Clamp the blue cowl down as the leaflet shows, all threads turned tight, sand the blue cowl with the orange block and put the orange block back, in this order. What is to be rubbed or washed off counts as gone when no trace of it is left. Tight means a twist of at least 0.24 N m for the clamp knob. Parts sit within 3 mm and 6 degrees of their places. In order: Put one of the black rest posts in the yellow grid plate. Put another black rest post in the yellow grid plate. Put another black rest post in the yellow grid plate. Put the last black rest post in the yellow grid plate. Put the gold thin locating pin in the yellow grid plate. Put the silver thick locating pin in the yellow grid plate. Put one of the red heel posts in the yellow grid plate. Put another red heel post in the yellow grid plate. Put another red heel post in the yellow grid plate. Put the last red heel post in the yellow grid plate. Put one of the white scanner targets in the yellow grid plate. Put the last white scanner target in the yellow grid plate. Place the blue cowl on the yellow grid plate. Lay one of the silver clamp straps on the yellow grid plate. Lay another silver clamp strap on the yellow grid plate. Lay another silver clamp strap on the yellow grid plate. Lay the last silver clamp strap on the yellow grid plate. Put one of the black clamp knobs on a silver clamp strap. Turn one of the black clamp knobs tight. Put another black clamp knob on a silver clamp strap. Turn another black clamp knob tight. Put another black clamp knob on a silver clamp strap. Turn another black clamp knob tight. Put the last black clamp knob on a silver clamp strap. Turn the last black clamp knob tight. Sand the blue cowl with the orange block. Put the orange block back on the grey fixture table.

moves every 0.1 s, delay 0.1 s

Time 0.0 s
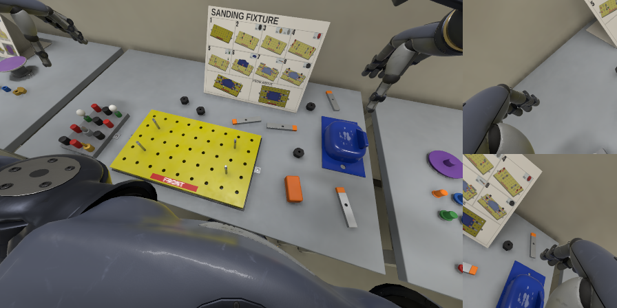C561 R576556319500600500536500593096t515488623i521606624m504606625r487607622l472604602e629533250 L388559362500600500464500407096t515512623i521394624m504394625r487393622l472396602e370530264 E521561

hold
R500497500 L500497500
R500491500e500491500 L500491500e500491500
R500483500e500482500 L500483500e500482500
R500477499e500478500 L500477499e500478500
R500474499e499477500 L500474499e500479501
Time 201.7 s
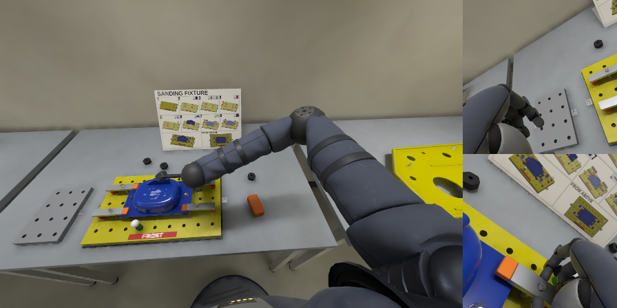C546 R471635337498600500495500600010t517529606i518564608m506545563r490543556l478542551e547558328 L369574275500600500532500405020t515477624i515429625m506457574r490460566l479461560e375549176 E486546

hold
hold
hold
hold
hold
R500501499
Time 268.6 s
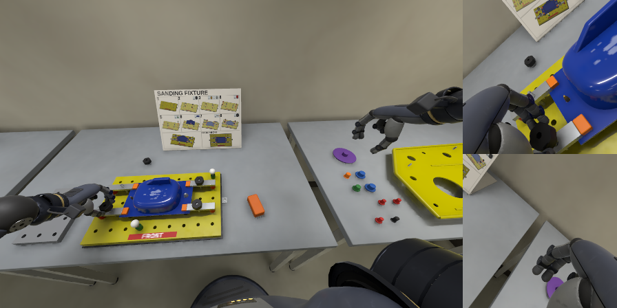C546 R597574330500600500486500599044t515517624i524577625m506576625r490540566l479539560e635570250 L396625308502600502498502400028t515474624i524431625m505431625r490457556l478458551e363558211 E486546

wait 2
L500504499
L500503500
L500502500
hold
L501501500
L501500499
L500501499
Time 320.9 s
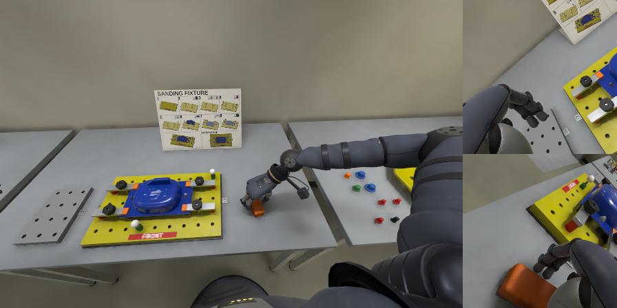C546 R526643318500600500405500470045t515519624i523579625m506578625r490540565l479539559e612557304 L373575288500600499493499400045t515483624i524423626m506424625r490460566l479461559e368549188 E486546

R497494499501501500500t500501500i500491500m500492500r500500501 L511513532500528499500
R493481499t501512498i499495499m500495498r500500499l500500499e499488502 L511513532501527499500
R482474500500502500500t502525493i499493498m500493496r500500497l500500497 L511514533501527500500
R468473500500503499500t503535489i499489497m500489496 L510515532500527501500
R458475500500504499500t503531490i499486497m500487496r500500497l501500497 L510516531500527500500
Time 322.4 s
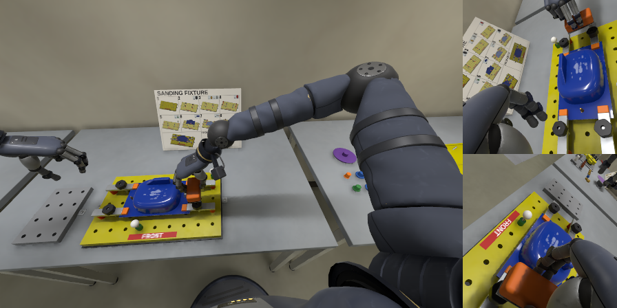C546 R462609318501600500401501489036t515523624i523574625m506574625r490541557l478542551e562533325 L383591318500600499416500446045t515483624i524423626m506424625r490460566l479461559e364558231 E486546

R451488499500504501500
R458498499500504501500r499501499e458497498
R468510500500503500500
R481518500500502500500
R494521500
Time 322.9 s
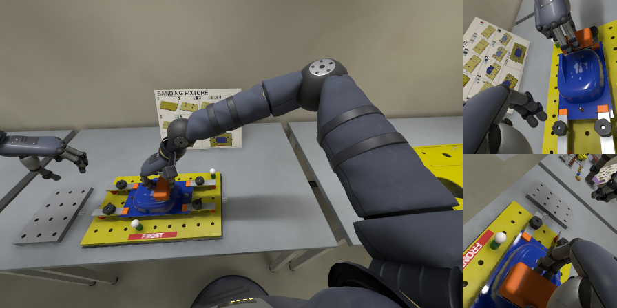C546 R445613318501600499400501494036t515523624i523574625m506574625r490542556l478542551e543534325 L383591318500600499416500446045t515483624i524423626m506424625r490460566l479461559e364558231 E486546

R501515501
R502506500501500501500
hold
hold
R500500500
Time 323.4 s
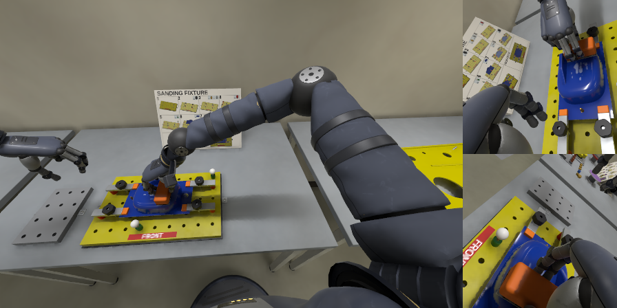C546 R445616318500600500400500494036t515523624i523574625m506574625r490542556l478542551e541536325 L383591318500600499416500446045t515483624i524423626m506424625r490460566l479461559e364558231 E486546

R500502501
R500504501499500500500
R501505501
R501505501499499500500
R500505500
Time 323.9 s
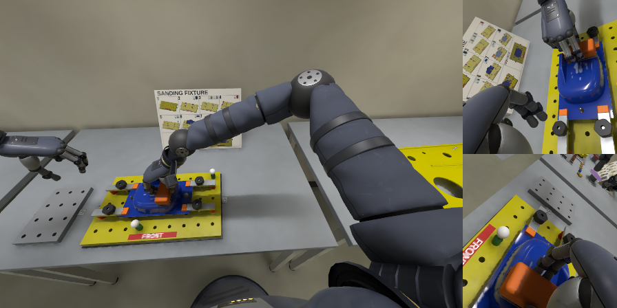C546 R445618318500600499400500493036t515523624i523574625m506574625r490542556l478542551e542538326 L383591318500600499416500446045t515483624i524423626m506424625r490460566l479461559e364558231 E486546

R500505500
hold
R500500500
R500500500
hold
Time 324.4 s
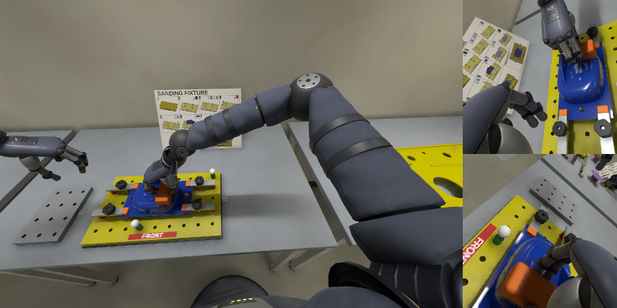C546 R444618318500600499400500493036t515523624i523574625m506573625r490542556l478542551e542539326 L383591318500600499416500446045t515483624i524423626m506424625r490460566l479461559e364558231 E486546

hold
Rt502533488i499484496r500501500
hold
R497501499
R480503498
R460504497
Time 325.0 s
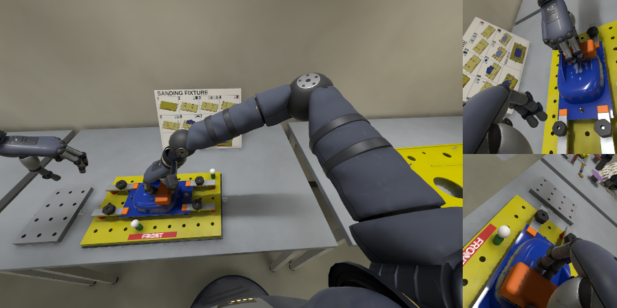C546 R443618318500600499400500493036t515523624i524574625m506574625r490543556l478542551e538540325 L383591318500600499416500446045t515483624i524423626m506424625r490460566l479461559e363558231 E486546

R450505496500500500500
R455506497
R492507499
R532507502
R552507504
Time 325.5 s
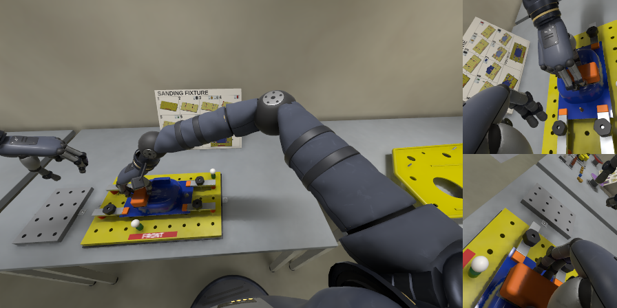C546 R431618317499600499400499493036t514524624i524574625m506575625r490543556l478542551e532544324 L384592318501600500416500446045t515483624i524423626m506424625r490460566l479461559e364558231 E486546

R549507504t504531489
R512508502
R471508499
R450508497
R454508497
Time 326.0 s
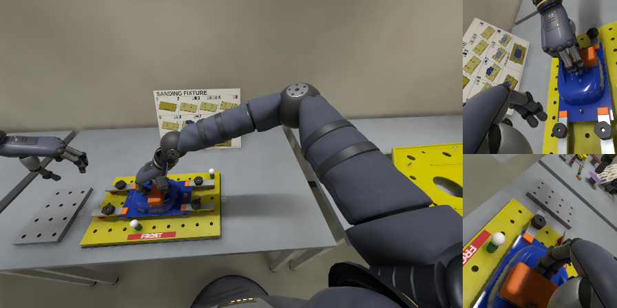C546 R430619318499600499400499493036t514523624i524573625m506574625r490543556l478542551e529547324 L383591318500600500416500446045t515483624i524423626m506424625r490460566l479461559e363558231 E486546

R492508499
R532508502
R552508504
R549508504
R512508502t505532489
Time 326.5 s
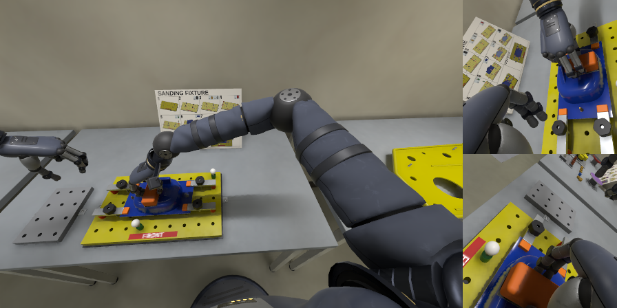C546 R439619318499600499400499493036t514523623i524574625m506574625r490543556l478542551e540545327 L383591318500600500416500446045t515483624i524423626m506424625r490460566l479461559e363558231 E486546

R471508499
R450508497
R454508496
R492508499
R532508502
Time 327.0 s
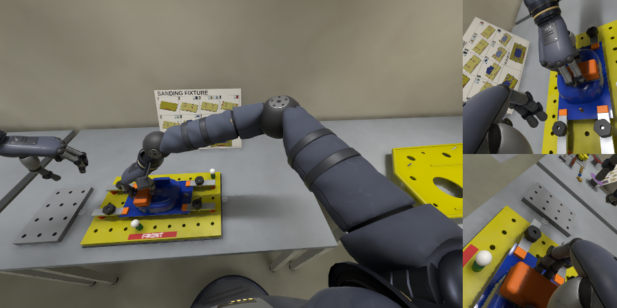C546 R425619317499600498400499493036t515523623i524574625m506574624r490543556l478542551e528550324 L384591318500600500416500446045t515483624i524423626m506424625r490460566l479461559e364558231 E486546

R552508505
R549508505
R512508502
R471508499
R450508497
